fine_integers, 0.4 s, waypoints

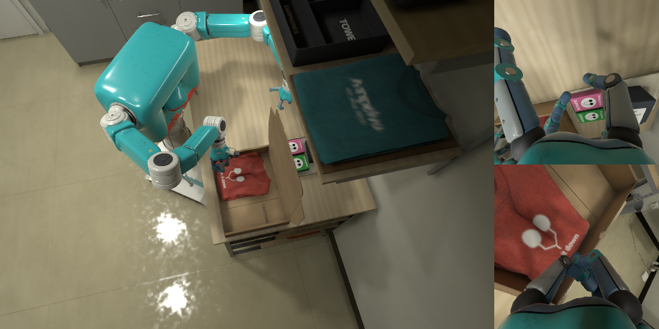R 437 -215 101, 34 -48 -81, -82 -57 -1, 0, tips 0 24 81, -15 0 95, 0 -1 110, -97 0 107. L 563 172 148, 0 1 -100, 41 91 1, 30, tips 0 22 123, 96 0 108, 0 -22 123, -91 0 113. Base. Camera 705 -587 1226, -16 36 -92, 92 40 0
43707,-21463,10123,24356,-12818,7870,0,0,2402,8050,-1456,0,9502,0,-100,10977,-9709,0,10712,56282,17240,14781,-6609,-30684,-127,3026,0,2207,12295,9597,0,10834,0,-2159,12307,-9146,0,11269,0,0,0

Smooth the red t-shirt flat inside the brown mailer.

43553,-21421,7506,24471,-12650,7734,0,0,2388,8500,-1874,0,8702,0,-1033,10170,-9809,0,10613,56380,17248,14720,-6610,-30682,-126,3064,0,2215,12294,9597,0,10881,0,-2252,12348,-9389,0,11039,-1,0,3
